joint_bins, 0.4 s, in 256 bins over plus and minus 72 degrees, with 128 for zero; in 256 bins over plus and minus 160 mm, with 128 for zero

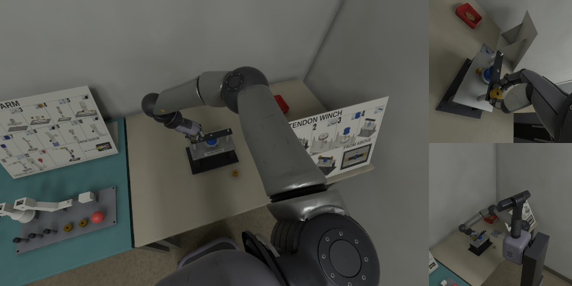R joints 101 12 49 72 107 94 -11, 503 -116 168, 1 0 -100, -47 -88 -1, 17, tips 11 25 104, 21 54 105, 5 55 105, -8 34 49. Torso joints 844. Base. Head -24 57. Camera 115 -29 743, 49 -22 -84, -41 -91 0

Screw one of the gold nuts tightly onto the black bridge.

118 134 136 103 160 132 179 6 128 128 128 128 128 128 128 128 128 128 128 127 128 128 128 128 128 128
